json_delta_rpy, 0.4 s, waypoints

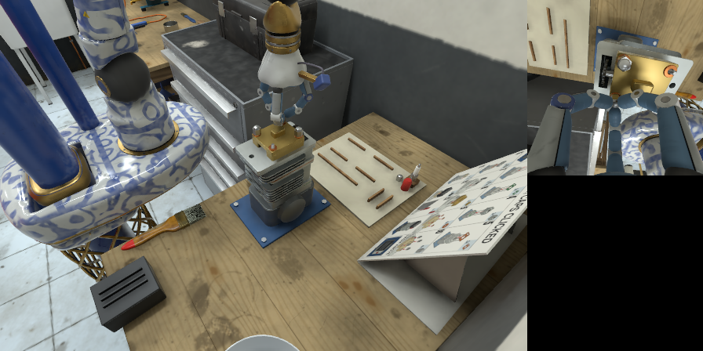R 293 -278 260, 0 1 -100, -94 33 0, 9, tips 0 -12 132, 11 6 132, -11 6 132. Base. Camera -11 -678 622, 36 58 -73, 82 -57 -4

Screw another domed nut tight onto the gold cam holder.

{"arm": {"position": {"x": -1.0, "y": 0.4, "z": -1.0}, "rotation": {"roll": -0.1, "pitch": -0.1, "yaw": 12.0}, "grip": 0.10, "thumb": {"thumb_x": 0.0, "thumb_y": -2.5, "thumb_z": 0.1}, "index": {"index_x": 2.4, "index_y": 1.4, "index_z": 0.0}, "middle": {"middle_x": -2.6, "middle_y": 1.4, "middle_z": 0.0}}, "base": {"forward": 0.1, "left": 0.0, "turn_left": 0.0}}
